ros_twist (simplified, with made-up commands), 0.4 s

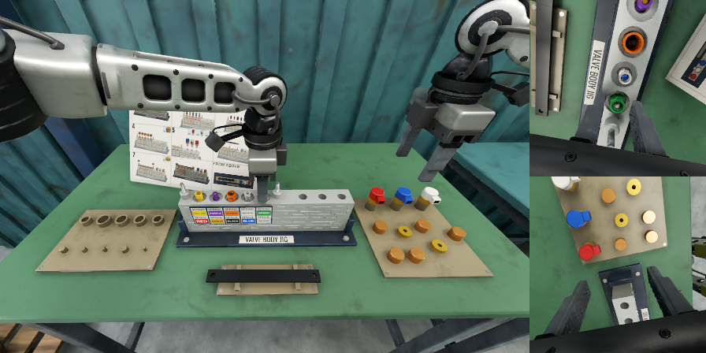R 400 -336 212, 0 0 -100, -99 12 0, 69. L 447 -50 132, 1 0 -100, 99 -12 1, 30. Base. Head -8 40. Camera 124 -11 441, 76 -10 -64, -13 -99 0

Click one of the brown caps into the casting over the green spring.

right_twist: {linear: {x: -0.011, y: 0.001, z: -0.215}, angular: {x: -0.01, y: 0.00, z: 0.00}}
right_gripper: {position: 0.039}
left_twist: {linear: {x: -0.002, y: 0.076, z: 0.062}, angular: {x: 0.00, y: 0.00, z: 0.00}}
left_gripper: {position: 0.030}
cmd_vel: {linear: {x: 0.000, y: 0.000}, angular: {z: 0.000}}
head: {pan: 0.00, tilt: 0.00}
